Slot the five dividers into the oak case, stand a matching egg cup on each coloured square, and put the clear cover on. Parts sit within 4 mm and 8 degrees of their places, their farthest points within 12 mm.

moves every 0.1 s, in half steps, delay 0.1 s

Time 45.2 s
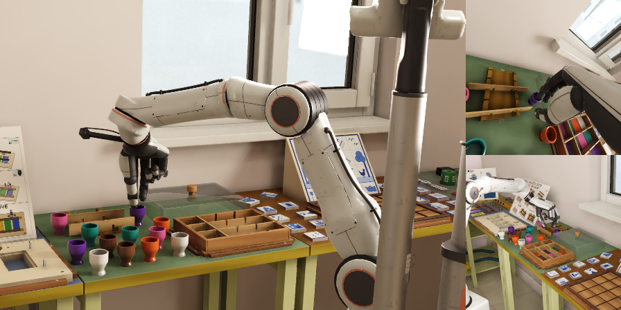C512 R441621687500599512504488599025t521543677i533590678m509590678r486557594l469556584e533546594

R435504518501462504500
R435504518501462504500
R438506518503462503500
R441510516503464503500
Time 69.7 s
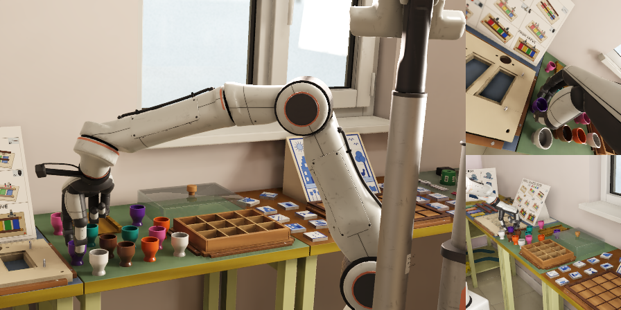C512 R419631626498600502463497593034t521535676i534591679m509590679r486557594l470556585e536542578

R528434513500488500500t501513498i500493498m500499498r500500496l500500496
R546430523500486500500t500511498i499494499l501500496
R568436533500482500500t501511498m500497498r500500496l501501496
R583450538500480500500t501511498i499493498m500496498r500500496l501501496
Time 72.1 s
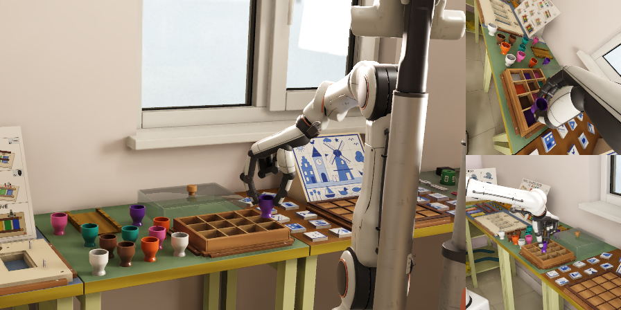C512 R527616679495600501405495531031t521538677i534590679m509590677r486561579l469559572e573533571

R513524505500494497500
hold
hold
Rm500496499
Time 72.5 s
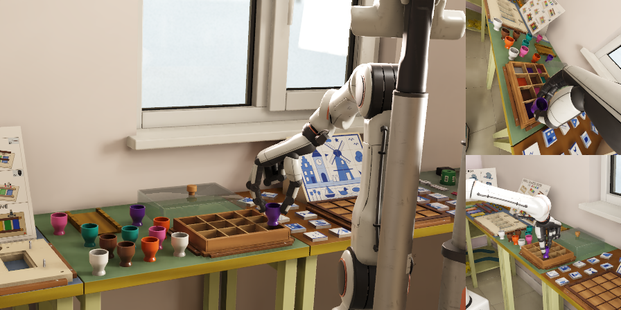C512 R530620680496600501404496527031t521538677i534590679m509590677r486561579l469559572e572534576

hold
hold
R499500499
hold
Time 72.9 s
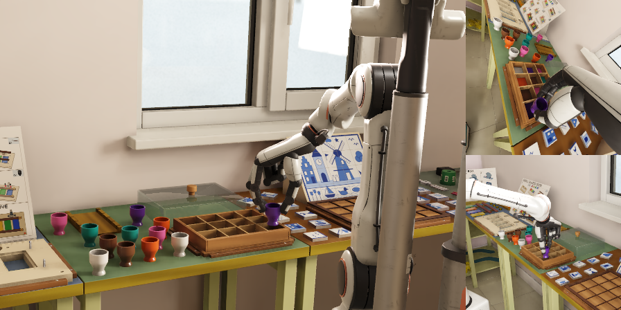C512 R530620680496600501404496527031t521538677i534590679m509590678r486561579l469559572e572534576

hold
hold
R500510500497500503500
R500520500494500505500
R501528501494500505500
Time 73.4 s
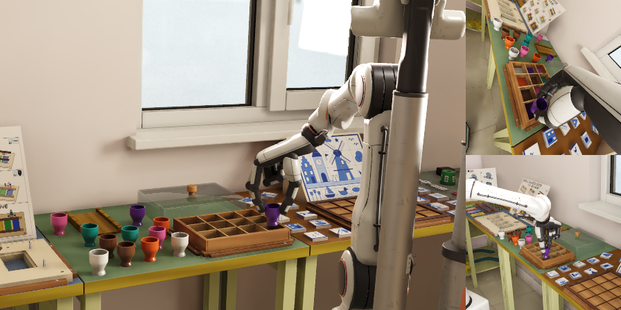C512 R529621680496600500404496527031t521538677i534590679m509590678r486561579l469559572e572534576

R500526500
R500522500
R500516500
R500510497
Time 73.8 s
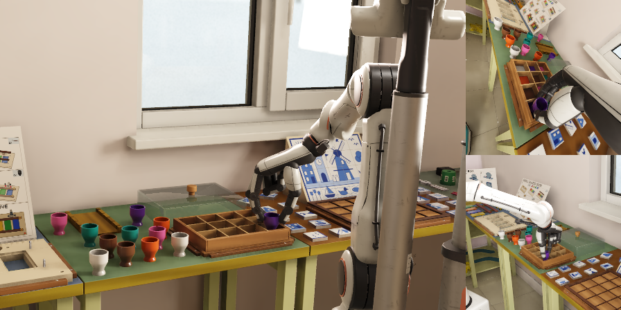C512 R529627680493600497404494527031t521538677i534590679m509590678r486561579l469559572e572534580

R500504497t503513497i498490497
hold
hold
R500500500t501507499i499495499m500498500
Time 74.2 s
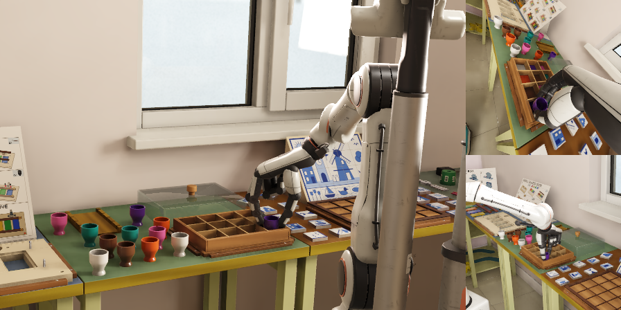C512 R529628680493600497404494527031t522538677i534590679m509590678r486561579l469559572e572534580

R501502499t499500500i501500500m500501500
Rt500499500i500501500
R501500499t500498500i500501500m500502500
R501498499t500497500i499502500m500502500
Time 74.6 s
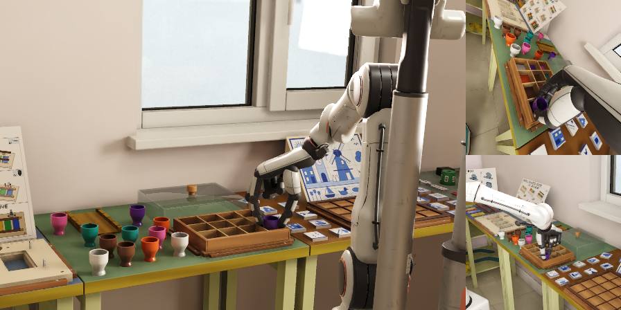C512 R529629680493600497404494527033t521537677i535592679m509591678r486561579l469559572e572534580

R501492499t500496500i500502500m500503500
R499474499t501490500i500511499m500510499r500500504l501498504
R494460497t501486500i500515499m500514500r500499506l500498505
R475460488t500490500m500512500r500495507l501497508
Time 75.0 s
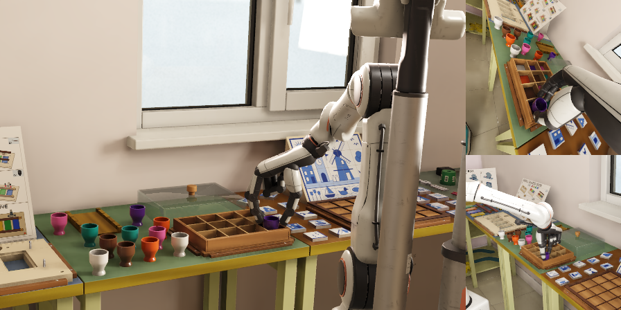C512 R529626680493600498404494527042t521532676i534596679m509596678r486561581l469559573e572534579

R451468479501498499500t500497500r500497507l500499505
R426476467501496499500r499501505l500500504
R410482460500496500500m500501500r500501505l500500502
R400486456501496501500r500500503l501500502
